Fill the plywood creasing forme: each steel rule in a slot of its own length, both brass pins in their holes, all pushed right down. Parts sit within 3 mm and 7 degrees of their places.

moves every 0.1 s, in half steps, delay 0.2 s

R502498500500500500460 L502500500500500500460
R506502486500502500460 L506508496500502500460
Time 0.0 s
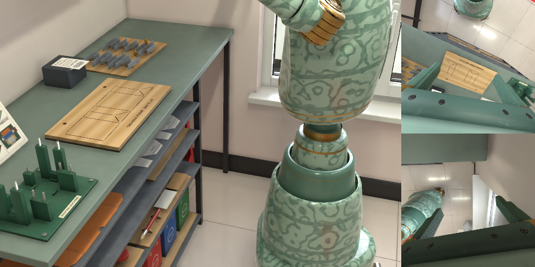C531 R553656802499600500512500599110e525618737 L485611637500600500489500401110e510569571

R515506468500506500460 L512522490500506500460
R527516441500512500460 L518540480500512500460
R538524421500518500468 L523556469500516500460
R544536411500520500500 L525566463500520500470
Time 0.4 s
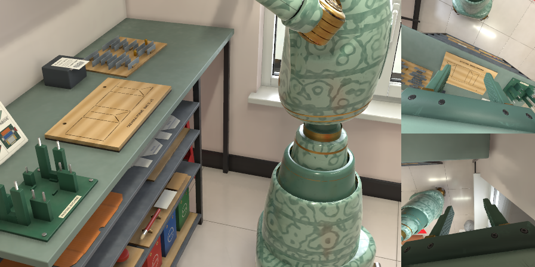C531 R555658796499600500517500599033e523619733 L487616635500600500484500401042e508571568

R546544411498520500500 L525568461500520500500
R546554415498520500500 L521568459500520500500
R546560421498520500500 L517566456500520500500
R546566423498520498500 L515566454500520500500
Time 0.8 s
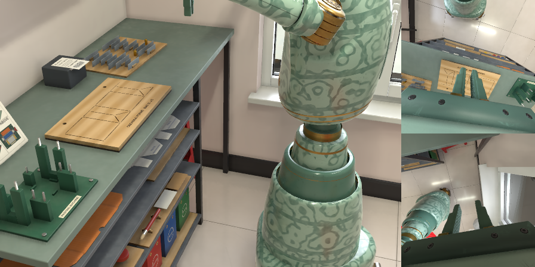C531 R565667778499600501531500595030e519627724 L492630627500600500470500404012e506580557

R546570427498522498500 L511564452500520500500e493560450
R546576433498522500500e510542480 L507564448500520498500e499560448
R545578437498520500500e521576467 L503562446500520498500e505556448
R541582441500520500500e533598455 L501560446500520500500e509554448
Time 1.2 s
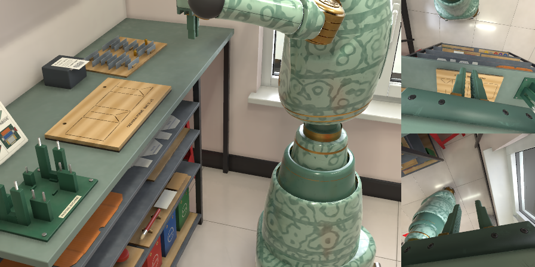C531 R575682763499600500545500589030e520639717 L494644617500600500457500410012e505592546

R543584445500520500500 L499558444500518500500
R541588447498520500500 L495556440498518500500
R541590449498520500500 L491556440498520500500
R541592453500522500500 L489554440500520500500
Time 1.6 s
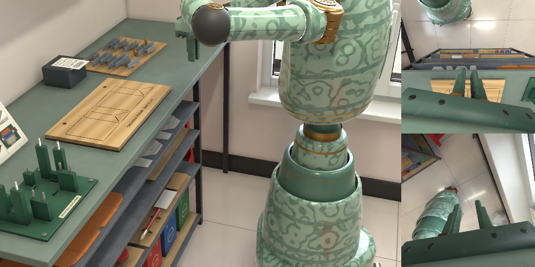C531 R583699751500600500557500582030e528658707 L494657605500600500445500417012e508603535

R539592455500522500500 L487552438500520500500
R539594457500520500500e560554427 L485550436500520502500
R537594461500520500500e547534441 L483548436500520502500
R537596463500520500500e537522455 L479546436500520500500
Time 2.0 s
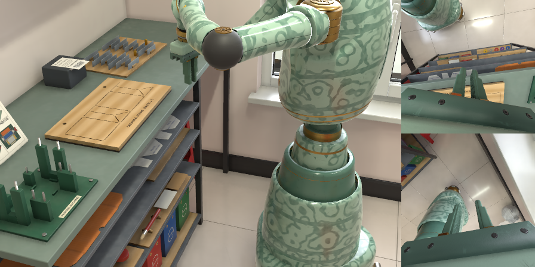C531 R592719742500600500569500572030e542674691 L491668592500600500433500426012e514613524

R535596465500520500500 L477546437498518500500
R535596467502520500500 L476544435498518502500
R533596471502520500500 L474542435500520502500
R533598473500520500500 L472540435500520500500
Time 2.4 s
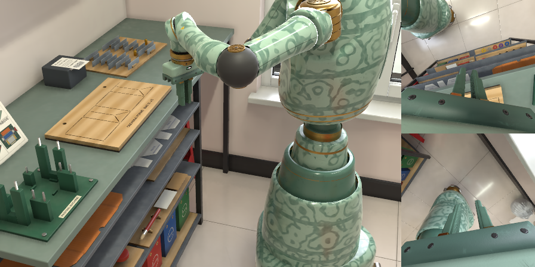C531 R600739735500600500579500561030e549678684 L487678579500600500423500436012e522619516

R533598473500520500500 L470538435500520500500
R531598475500520500500 L468536435500520502500
R531596477502520498500 L468536435500520502500
R528584479500518498500 L473530443498518502500
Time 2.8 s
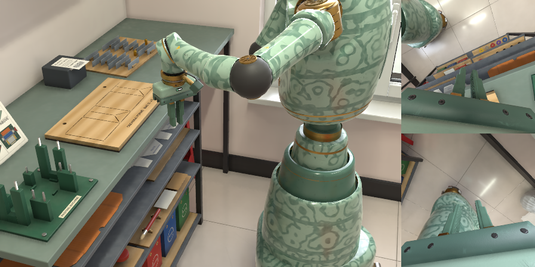C531 R607761729499600500587501549030e554681687 L481686565500600500414501448012e529623512

R522566483500514498500e530516511 L479524456498514500500
R514540492500508500500e524512499 L485514474500508500500
R506516496 L494504488
hold
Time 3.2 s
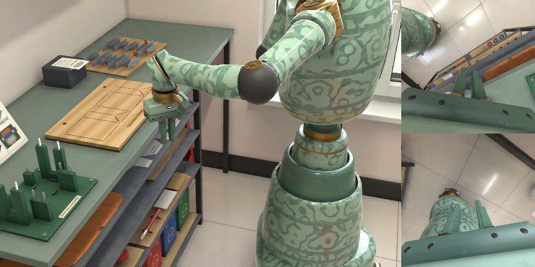C531 R611775726500600500592500539030e560685689 L476692555501600500410501457012e531624510

hold
hold
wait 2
B502499495
B506496487
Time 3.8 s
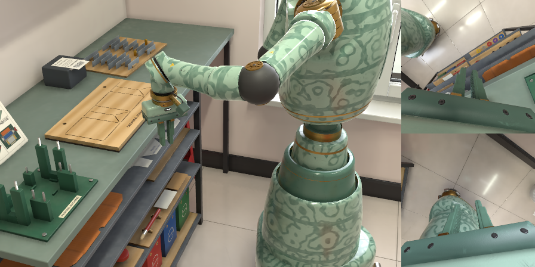C531 R612776726500600500592500539030e561685689 L476691555500600500410500457012e531624510

B511494478
B515491470
B518489462
B521487454
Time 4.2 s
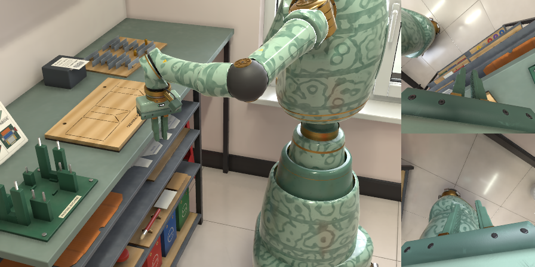C531 R613776728500600500594500534030e560685694 L468691565500600500407500463012e521624517

B524485448
B527483443
B530481438
B531480434
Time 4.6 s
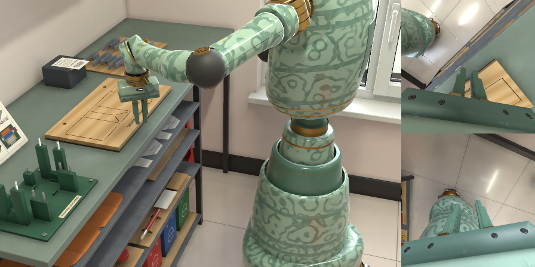C531 R619775732500600500598500520030e561685707 L451691592500600500403500477012e496624538

B532480431
B532479429
B533479429
B533479430
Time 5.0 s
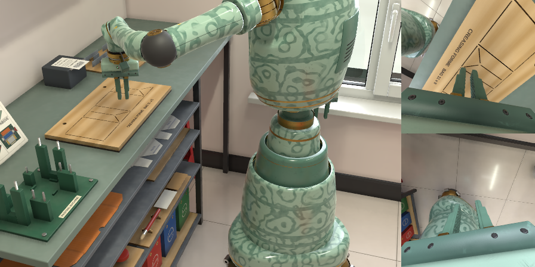C531 R626775737500600500600500500030e565685723 L434692633500600500400500496012e467624571

B532480433
B530480436
B528482440
B526484444
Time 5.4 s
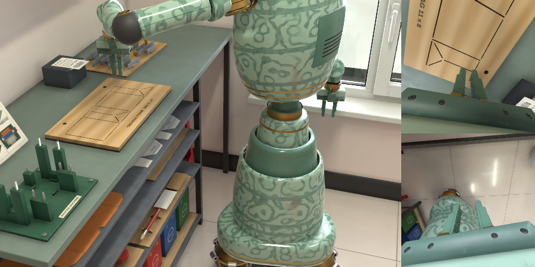C531 R635776741500600500598500480030e572685739 L426692677500600500401500516012e446624609

B523486450
B520487457
B517490465
B513492473
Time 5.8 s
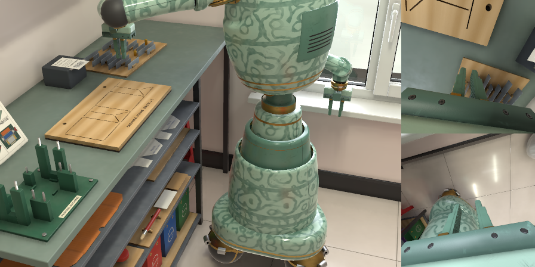C531 R642776742500600500594500466030e579685750 L426692710500600500405500531012e436624639

L500500498 B509495481
B504497491
hold
hold
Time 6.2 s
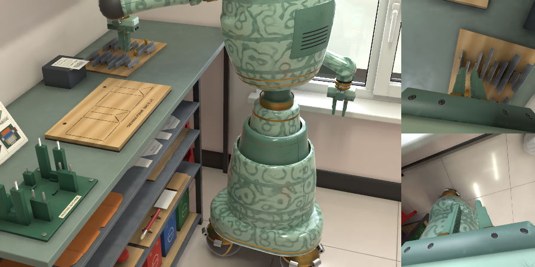C531 R644776742500600500592500460030e583685754 L427692723500600500407500536012e433624652

hold
hold
hold
hold
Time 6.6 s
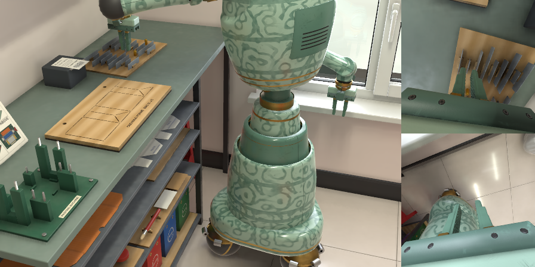C531 R645776742500600500592500460030e583685754 L427692723500600500407500536012e433624652

L500532508500502500500
L500560514500504500500
L502548510
L502516504
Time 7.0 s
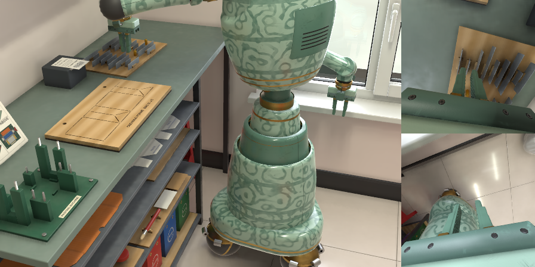C531 R645776742500600500592500460030e583685754 L427698724500600500407501537012e433627654

hold
hold
L500508502
L502516502500502502500
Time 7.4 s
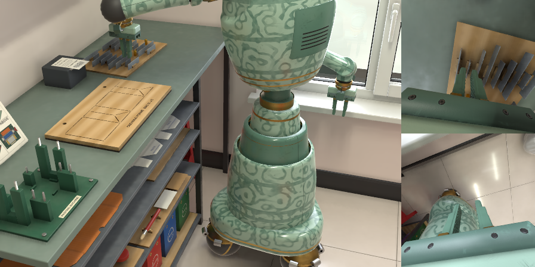C531 R645776742500600500592500460030e583685754 L428700725500600500407500538012e433628655

L502524502
L502526500
L500518500
hold
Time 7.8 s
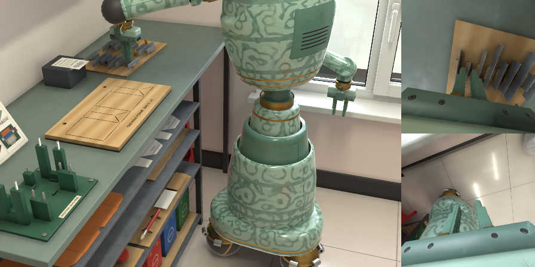C531 R645776742500600500592500460030e583685754 L428705725500600500408500539012e433630656

L500498500
L502498500500498500488
hold
L500500500500500500500
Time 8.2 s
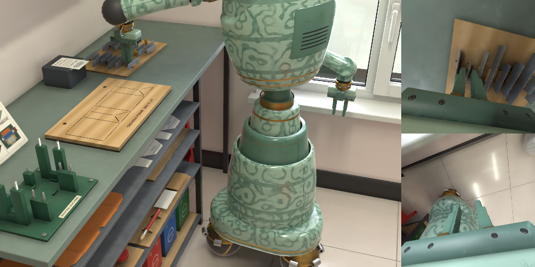C531 R645776742500600500592500460030e583685754 L428705725499600500408500538012e433631656

hold
L500494498
L500466498
L500442500
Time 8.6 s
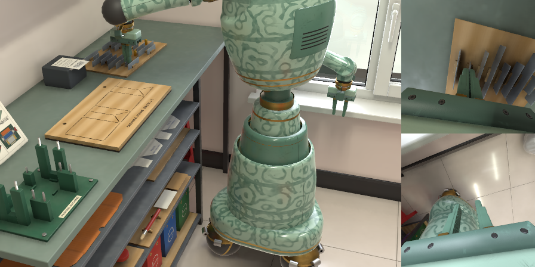C531 R645776742500600500592500460030e583685754 L428705725499600500408500538001e433631656

L502454500
hold
L500498500
hold
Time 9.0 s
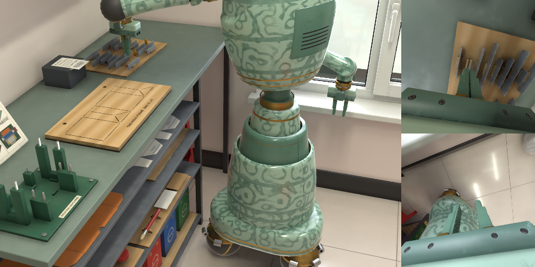C531 R645776742500600500592500460030e583685754 L428697725499600500408499538001e433627655

L500494498
L500474486500498500500
L499452468500494500500
L497446438500486500500
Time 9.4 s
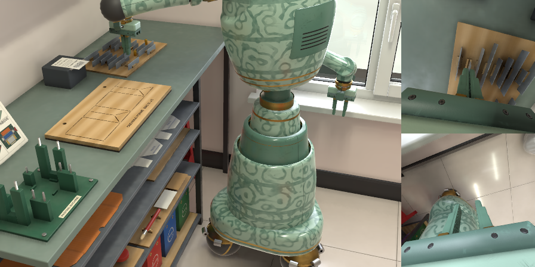C531 R645776742500600500592500460030e583685754 L428696725499600500408500538001e433627655

L496452412500480498500
L496464394500476498500
L497476390500474500500
L499484388500474500500
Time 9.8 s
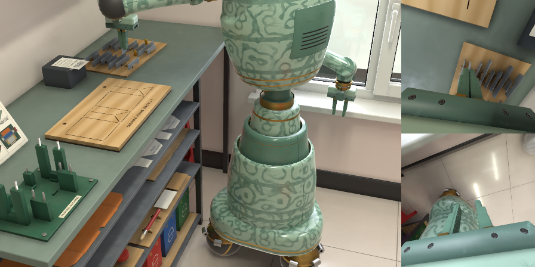C531 R644776742500600500592500460030e583685754 L427685708500600500403500525001e436619637

L499488386500474498500
L499492384500474498500
L501496386500474498500
L501498386500474500500e572464420
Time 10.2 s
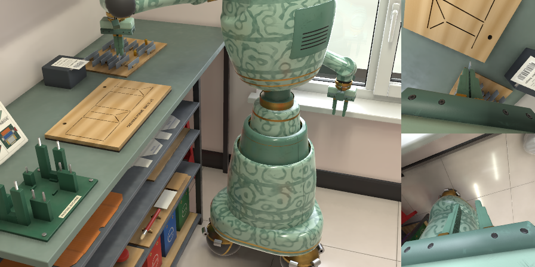C531 R645776742500600500592500460030e583685754 L427683687500600501400500509001e444613621

L503500386500474500500e578470426
L503502386500474500500e580470434
L505504386500474500500e581472444
L505504388500474500500e579476452
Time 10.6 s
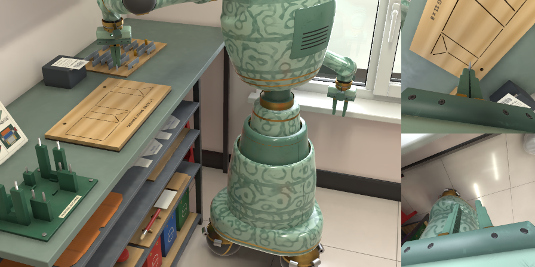C531 R645776742500600500592500460030e583685754 L428683660499600501401500488001e463603601

L507508388500474500500e577482460
L509514388500476500500e573488466
L509520390500476500500e567496472
L509532392500476500500e558504479
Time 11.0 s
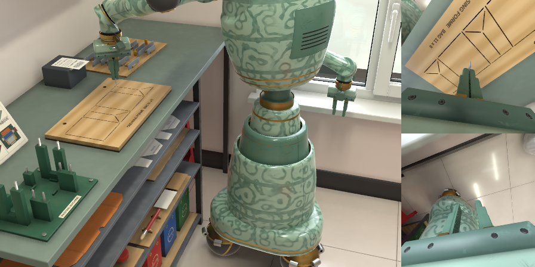C531 R645776742500600500592500460030e583685754 L430684637499600502405500470001e480599592

L510542402500478500500e542514485
L506546432500484500500e524520489
L505544464
L502526486
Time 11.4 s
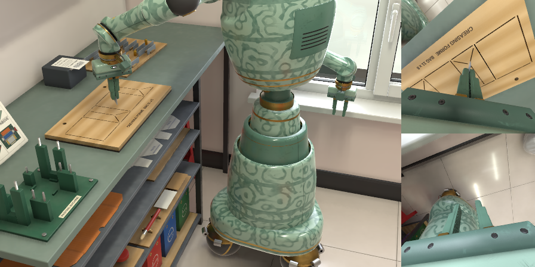C531 R644776742500600500592500461030e583685754 L432692617499600503410500456001e489602589

L500508496
hold
hold
L500510502
L500518502498500498500
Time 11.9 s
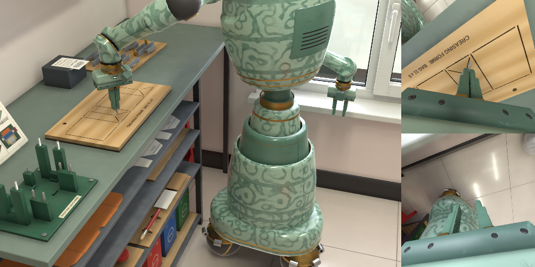C531 R645776742500600500592500460030e583685754 L432696616499600502411500455001e489603589

L500514502
hold
hold
hold
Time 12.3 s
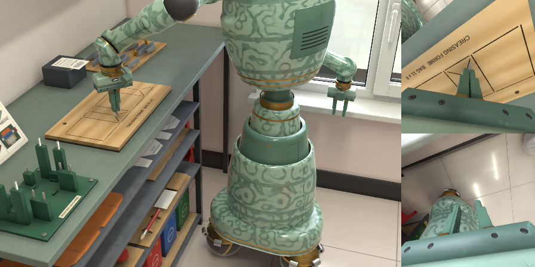C531 R644776742500600500592500460030e583685754 L432699616500600501411500455001e487604589

hold
L500500500
L500504500
L500508500
L500510500
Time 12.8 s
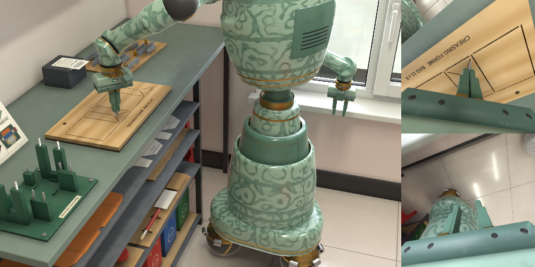C531 R645776742500600500592500460030e583685754 L432699616500600501411500455001e487604589

L500512500
L500512500
L500510500
L500510500
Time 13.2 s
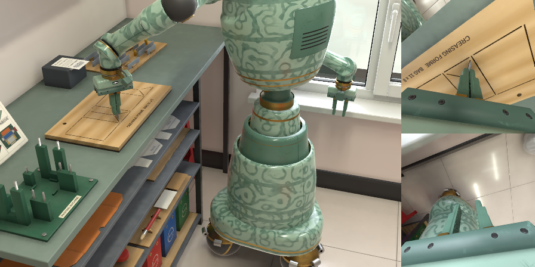C531 R645776742500600500592500460030e583685754 L432702616500600501411500455001e486605589

L500510500e498512500
L500512500498500500500
L500512500496500498500
L500510500
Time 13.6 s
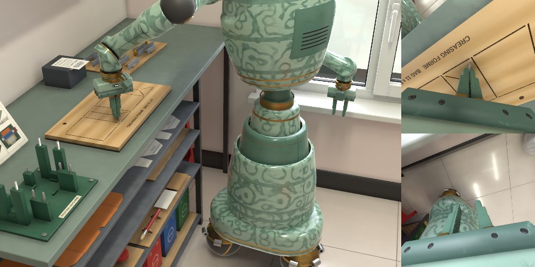C531 R645776742500600500592500460030e583685754 L432704616500600501411500455001e485607589

L500510500
L502508500
hold
hold
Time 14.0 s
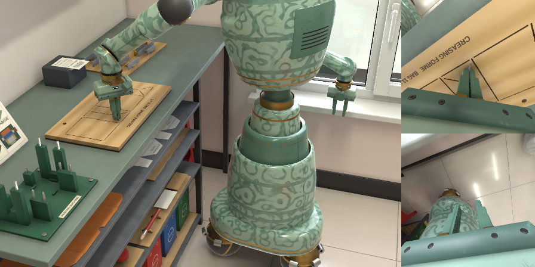C531 R645776742500600500592500460030e583685754 L432706616500600499411500455001e483607590

L500500500
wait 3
L500500500500500500511
hold
hold
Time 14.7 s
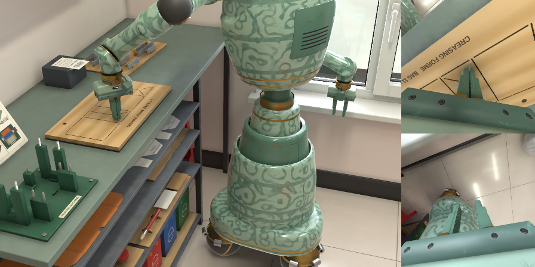C531 R645776742500600500592500460030e583685754 L432706616501600499411500455001e483607590

hold
L500498500
L500484500
L502468506
L499458538500506500500
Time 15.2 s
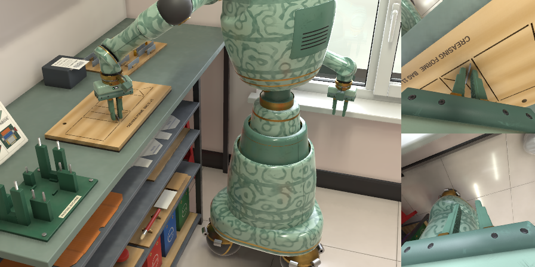C531 R645776742500600500592500460030e583685754 L432705616501600499411500455012e484607590

L496456576500512500500e476486511
L492466602500516500500e458496517
L493476610500518500500e443504525
L495484612500520500500e435508532
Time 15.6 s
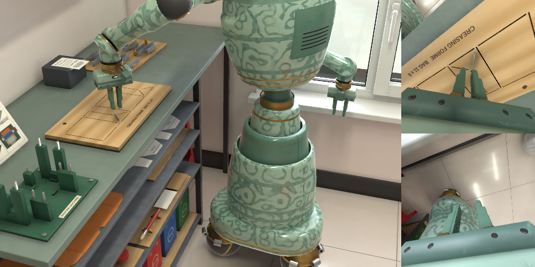C531 R645776742500600500592500460030e583685754 L432697626500600499408500460012e479603592

L495488614500520500500e429514538
L497492616502520500500e425518548
L499494614502520500500e425520554
L501496614500520500500e425524560
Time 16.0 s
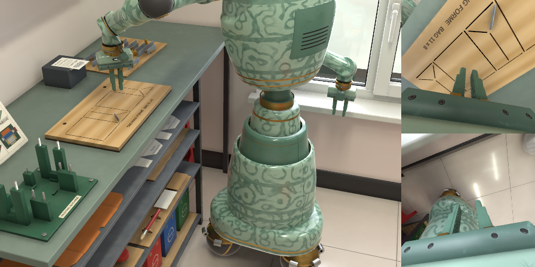C531 R644776742500600500592500461030e583685754 L430694650500600499404500473012e465606600

L501494614500518500500e428528568
L501496616502518500500
L503498614502520500500
L505498612500520500500
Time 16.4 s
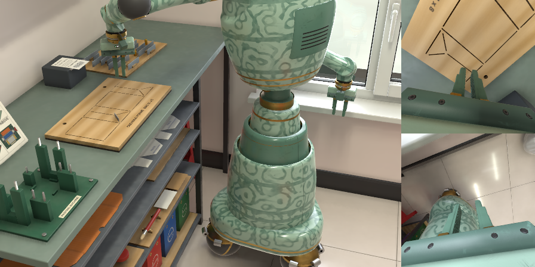C531 R645776742500600500592500460030e583685754 L429693674500600499401500487012e449612614

L507498612500520500500
L507500614502520500500
L509500614502520500500
L511500614500518500500e468518603
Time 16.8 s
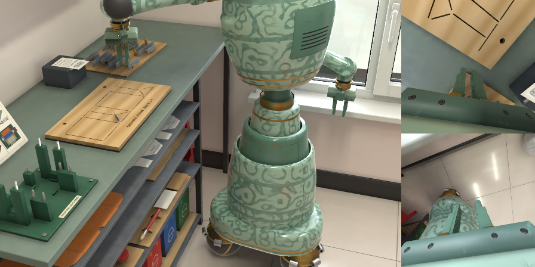C531 R645776742500600500592500460030e583685754 L430693698500600499400500502012e437618633

L511500614500518502500e475510611
L511502614502520502500e485512608
L513504612502520500500
L515506612502520500500
